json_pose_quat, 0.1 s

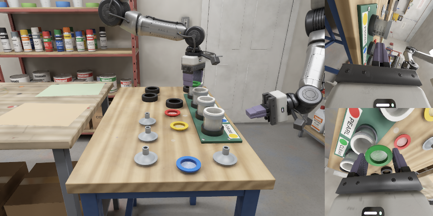R 31 -108 987, 0 0 -100, 77 -64 0, 63. L 237 54 932, 0 -97 -25, 0 -25 97, 0. Base. Camera 870 -251 1210, -93 2 -37, 2 100 0
{"right": {"position": [0.031, -0.108, 0.987], "rotation": [0.000, 0.906, 0.423, 0.000], "gripper": 0.063}, "left": {"position": [0.237, 0.054, 0.932], "rotation": [0.611, 0.791, 0.002, 0.000], "gripper": 0.000}, "base": [0.000, 0.000, 0.000]}

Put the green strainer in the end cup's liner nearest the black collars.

{"right": {"position": [-0.023, -0.093, 0.990], "gripper": 0.059}}
